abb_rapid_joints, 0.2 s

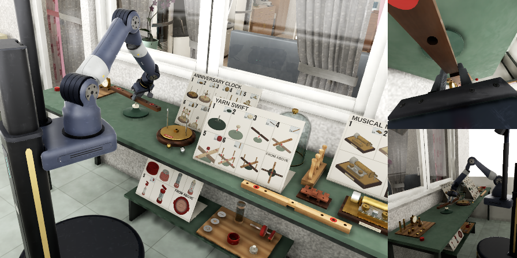R joints -25 58 80 55 45 66, 497 341 847, -8 60 -80, -99 -13 0, 29. Torso joints 518. Base. Camera -376 -1190 1529, 58 68 -44, 78 -62 6
MoveAbsJ [-24.5,58.0,79.5,54.7,44.7,66.1], vmax, fine, tool0;
g_MoveTo 29.5;
Set_torso [518.2];
Set_base [0.0,0.0,0.0];

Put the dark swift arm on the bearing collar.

MoveAbsJ [-24.9,58.9,77.3,53.7,45.4,67.7], vmax, fine, tool0;
g_MoveTo 19.5;
Set_base [-0.1,0.3,0.0];
